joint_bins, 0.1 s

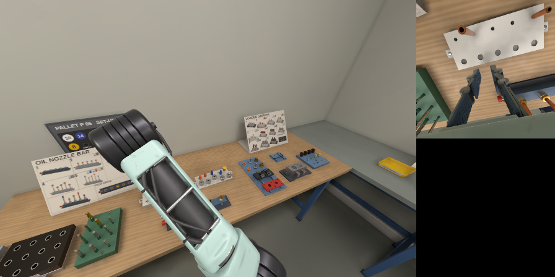R joints -38 45 -22 96 22 44 6, 516 195 82, -1 0 -100, 0 -100 0, 27. Torso joints 404. Base. Camera 2 102 740, 77 -31 -55, -37 -93 0

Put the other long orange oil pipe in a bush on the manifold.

133 137 129 112 128 134 128 49 128 128 128 128
